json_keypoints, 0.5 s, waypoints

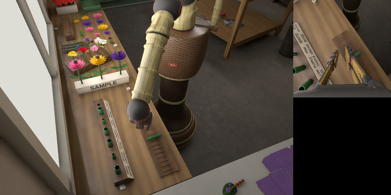R 681 -41 945, -41 -7 -91, -14 99 -1, 24. Base. Camera 1239 148 1772, -65 -20 -73, -30 95 0
{"arm": {"points": [730.1, -32.7, 1053.9, 684.0, -63.0, 945.1, 677.8, -19.2, 944.5]}, "base": [0.0, 0.0, 0.000]}

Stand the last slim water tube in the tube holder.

{"arm": {"points": [694.0, 3.6, 1055.7, 670.0, -9.3, 936.8, 690.1, 30.1, 936.7]}}
